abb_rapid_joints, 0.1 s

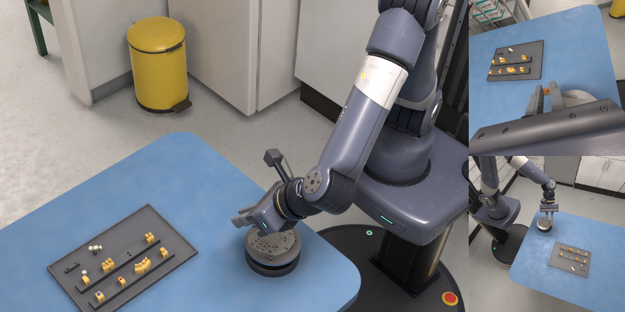R joints -17 29 102 -54 59 -55, 491 -30 123, 28 -64 -71, -95 -30 -10, 15. Torso joints 513. Base. Camera 985 540 1061, -45 -54 -72, -77 64 0
MoveAbsJ [-17.0,28.6,101.5,-54.5,58.6,-55.0], vmax, fine, tool0;
g_MoveTo 15.0;
Set_torso [513.3];
Set_base [0.0,0.0,0.0];

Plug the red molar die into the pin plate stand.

MoveAbsJ [-18.6,31.0,97.6,-46.8,66.5,-54.6], vmax, fine, tool0;
g_MoveTo 9.6;
Set_base [0.2,0.0,0.0];
